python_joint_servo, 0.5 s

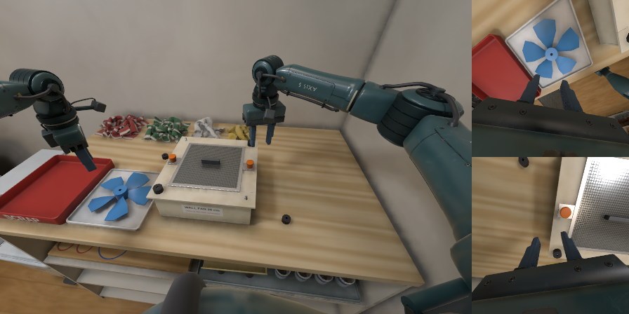R joints 91 32 -86 73 -91 94 39, 563 -201 186, 0 0 -100, -2 100 0, 42. L joints 97 39 -98 66 -84 89 -36, 579 292 184, 0 1 -100, -89 -45 -1, 42. Torso joints 413. Base. Camera 112 -19 530, 74 -17 -65, -22 -98 0
right.servo_j([1.584, 0.567, -1.504, 1.269, -1.580, 1.644, 0.686])
right.gripper.move(0.042)
left.servo_j([1.695, 0.680, -1.714, 1.159, -1.468, 1.553, -0.628])
left.gripper.move(0.042)
torso.move(0.413)
base.move(0.000, 0.000, 0.000)

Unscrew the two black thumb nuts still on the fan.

right.servo_j([1.590, 0.460, -1.497, 1.052, -1.596, 1.649, 1.552])
left.servo_j([1.707, 0.663, -1.694, 1.371, -1.464, 1.561, -1.474])
